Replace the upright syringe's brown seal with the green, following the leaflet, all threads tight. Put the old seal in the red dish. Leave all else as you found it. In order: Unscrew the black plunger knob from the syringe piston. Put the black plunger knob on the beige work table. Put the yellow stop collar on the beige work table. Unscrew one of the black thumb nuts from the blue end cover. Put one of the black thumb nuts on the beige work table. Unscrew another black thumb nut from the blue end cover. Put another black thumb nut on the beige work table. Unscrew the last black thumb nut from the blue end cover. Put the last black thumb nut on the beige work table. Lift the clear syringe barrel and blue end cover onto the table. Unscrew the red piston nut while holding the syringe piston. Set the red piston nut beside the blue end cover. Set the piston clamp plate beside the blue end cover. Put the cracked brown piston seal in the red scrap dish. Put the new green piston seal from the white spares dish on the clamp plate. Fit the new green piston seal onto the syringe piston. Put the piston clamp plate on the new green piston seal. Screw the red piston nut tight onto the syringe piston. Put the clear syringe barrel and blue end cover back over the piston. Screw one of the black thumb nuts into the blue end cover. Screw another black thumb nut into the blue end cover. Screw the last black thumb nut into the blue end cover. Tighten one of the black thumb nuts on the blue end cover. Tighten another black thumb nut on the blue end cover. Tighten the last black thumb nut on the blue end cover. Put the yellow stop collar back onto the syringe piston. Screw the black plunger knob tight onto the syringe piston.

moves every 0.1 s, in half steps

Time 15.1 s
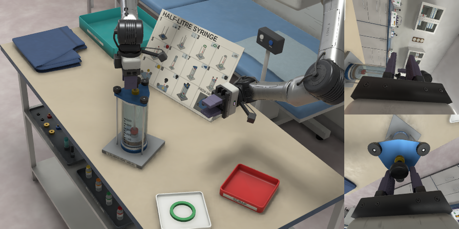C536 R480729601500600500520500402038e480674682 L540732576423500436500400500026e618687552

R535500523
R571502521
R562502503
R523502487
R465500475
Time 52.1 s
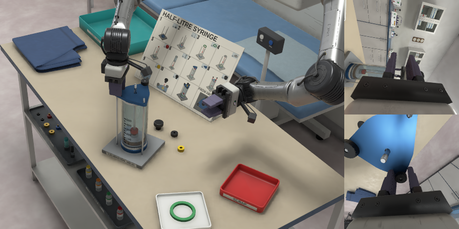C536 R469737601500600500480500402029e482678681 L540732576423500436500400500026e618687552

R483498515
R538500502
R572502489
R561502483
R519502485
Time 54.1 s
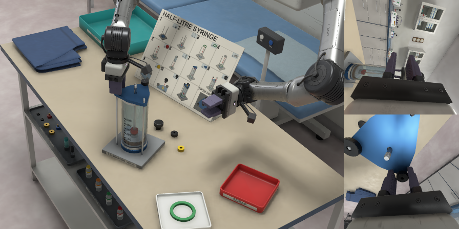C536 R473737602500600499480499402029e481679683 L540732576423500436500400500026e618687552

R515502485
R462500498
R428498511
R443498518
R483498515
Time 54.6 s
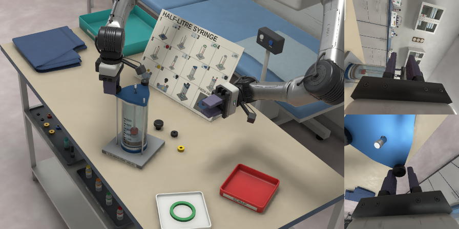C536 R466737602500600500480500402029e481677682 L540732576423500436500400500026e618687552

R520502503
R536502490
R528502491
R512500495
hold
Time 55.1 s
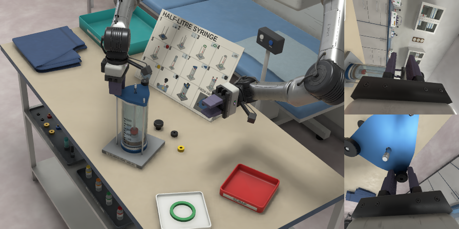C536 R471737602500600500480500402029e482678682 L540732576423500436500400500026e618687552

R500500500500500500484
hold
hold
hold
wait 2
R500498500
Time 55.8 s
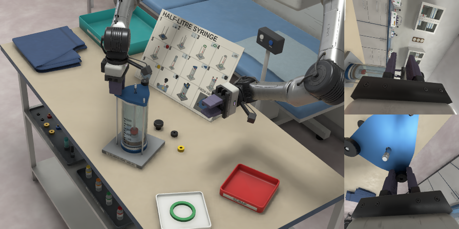C536 R471737602500600500480500402025e482678682 L540732576423500436500400500026e618687552

R500492500
R500488500
R500490500
hold
hold
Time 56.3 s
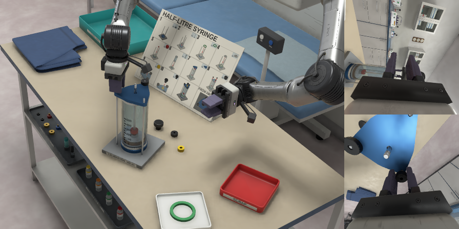C536 R471735602500600500480500402025e481678682 L540732576423500436500400500026e618687552

hold
R500488500
R502476502e490484504
R519458513500510500500
R537450526500522500500
R564466545500536500500
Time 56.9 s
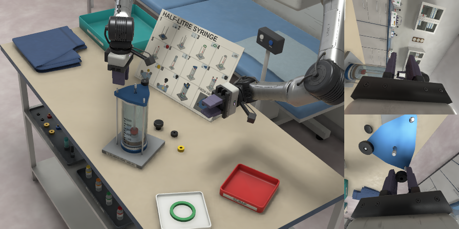C536 R475727604499600499473499404025e478675686 L540732576423500436500400500026e618687552

R585488558500546498500
R595502566502550498500
R595502566502550498500
R593506564500550498500
R593516564500550498500
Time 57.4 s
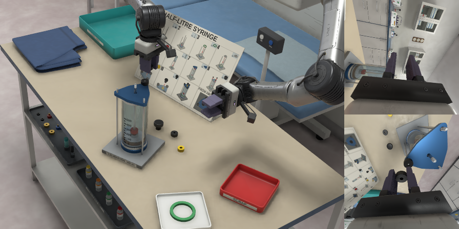C536 R495726619499600499439499421025e478683700 L540732576423500436500400500026e618687552

R587538560502546500500
R578560553502538500500
R560582544500526498500
R541596534500516498500e527544529
R527606525500508500500e529538523
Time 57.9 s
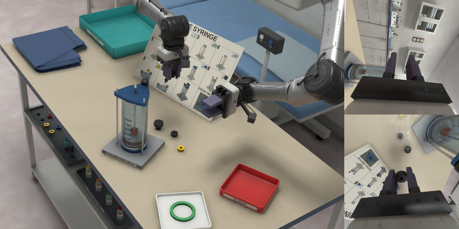C536 R515743633500600500416500446024e484696709 L540732576423500436500400500026e618687552

R519610517e531538517
R515610513
R513610513500500500500
R513610513
R512610511
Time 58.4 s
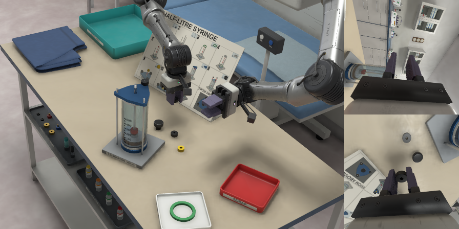C536 R519769637500600500415500447024e493706712 L540732576423500436500400500026e618687552

R510606510
R506598508
R504580504
R502560502498500500520
R500532500
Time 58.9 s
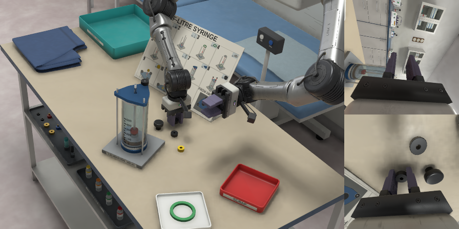C536 R521795639500600500415500447024e502713710 L540732576423500436500400500026e618687552

hold
R498502500
hold
hold
hold
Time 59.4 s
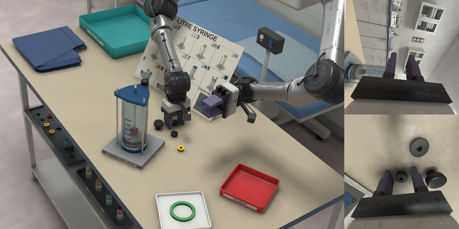C536 R521797639500600499415500447044e502714710 L540732576423500436500400500026e618687552

hold
R500474500
R500446500
R498422498e466474509
R496410496
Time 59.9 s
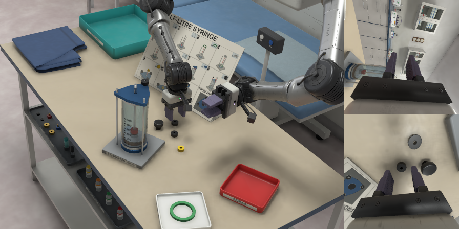C536 R521785639500600499415500447044e498711712 L540732576423500436500400500026e618687552

R492398490
R490392488
R487390485
R487390487502500500500
R487390485
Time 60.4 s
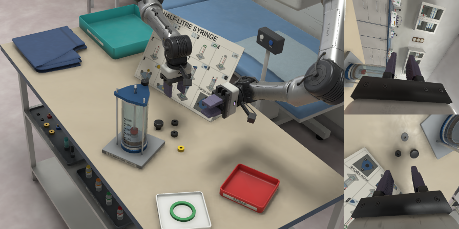C536 R518756636500600500415500447044e489702712 L540732576423500436500400500026e618687552

R485390485
R479392481
R469396473
R454412460
R440430449
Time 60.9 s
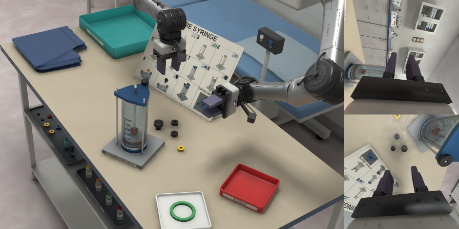C536 R511732630500600500415500447044e482692706 L540732576423500436500400500026e618687552

R425454439
R421474437
R432490447
R450498460
R473502479
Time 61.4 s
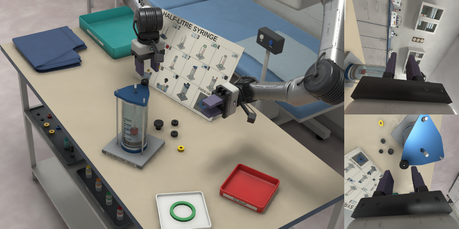C536 R493726615500600500415500447044e480685696 L540732576423500436500400500026e618687552

R490502492
hold
hold
R500512500
R500524500e502504500
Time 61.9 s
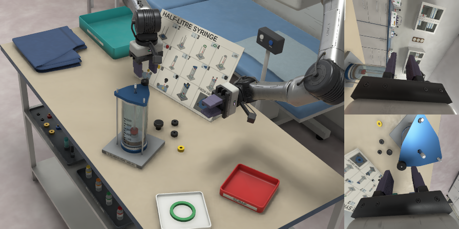C536 R493728615500600500415500447044e480685695 L540732576423500436500400500026e618687552

R500536500e504508500
R500540500
R500542500
R502536500
R500520500
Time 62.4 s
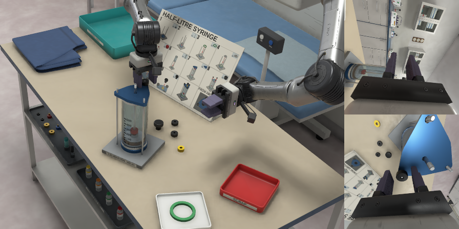C536 R493737614500600500415500447044e482688695 L540732576423500436500400500026e618687552

hold
hold
R500500500500500500468
hold
hold
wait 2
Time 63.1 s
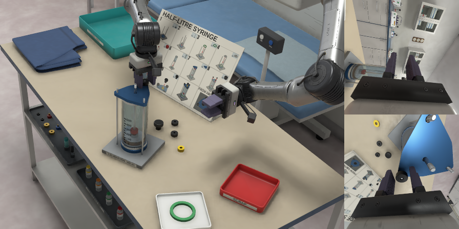C536 R493737614500600500415500447033e482688696 L540732576423500436500400500026e618687552

hold
hold
hold
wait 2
R500500500500456500500
R500500500500410500500
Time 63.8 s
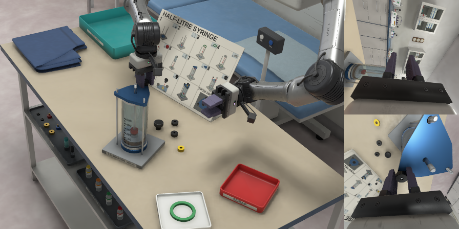C536 R493737614500600500421500438025e481687695 L540732576423500436500400500026e618687552

R500500500500388500500
R500500500500394500510
R500500500500432500504
R504500500
R522500499
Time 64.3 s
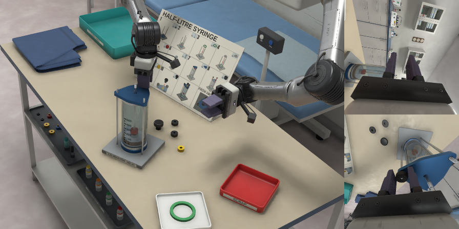C536 R493737614500600500480500402030e479683695 L540732576423500436500400500026e618687552

R536500498500500500500
R528500491
R503500488
R460500498
R428498511
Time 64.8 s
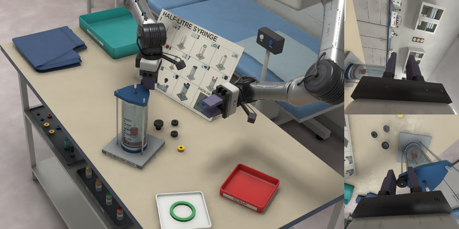C536 R495738613500600500481500402030e480683693 L540732576423500436500400500026e618687552

R439498517
R481498515
R538500502
R572502489
R561502483
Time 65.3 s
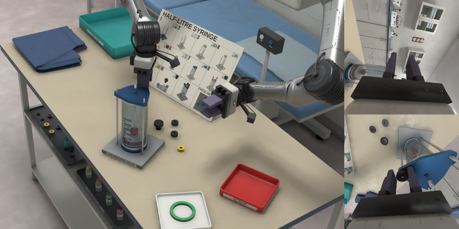C536 R492737615500600499480499402029e479683695 L539732576423500436500400500026e618687552

R517502485
R458498498
R426496511e483478517
R441496517
R483498515
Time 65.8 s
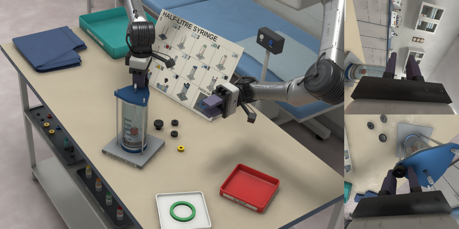C536 R489737615500600500480500402029e478681696 L540732576423500436500400500026e618687552

R540500502
R572502489
R561502483
R519502485
R460500498
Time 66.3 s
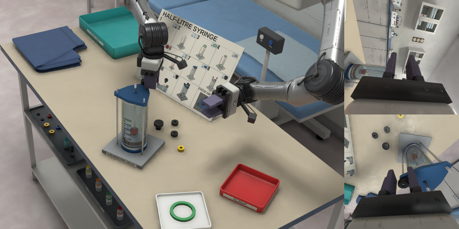C536 R498737613500600500480500402029e480683693 L540732576423500436500400500026e618687552

R426498511
R439498517
R483498515
R542500502
R574502489
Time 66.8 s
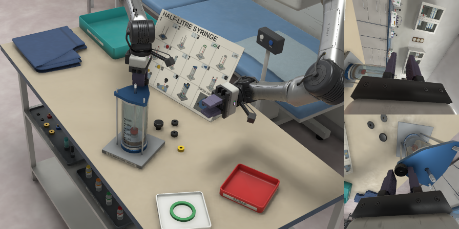C536 R490737615500600499480499402029e478682696 L540732576423500436500400500026e618687552

R561502483
R517502485
R460500498
R428498511
R439498517
